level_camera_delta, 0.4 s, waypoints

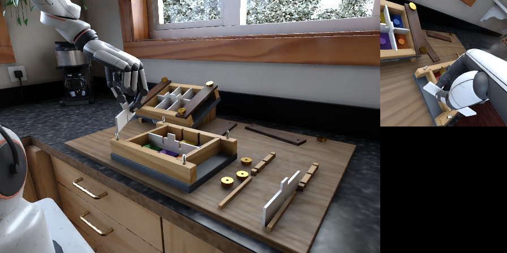R -184 180 728, 4 100 1, 100 -4 -3, 0, tips 21 56 177, 33 77 178, 9 76 178, -14 60 80, -31 60 72. Base. Camera 334, -1 33 94, 100 3 0

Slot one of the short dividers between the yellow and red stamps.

R582502479499548499500t501519493i498491497m499490495r500500500l501500501 B500500500
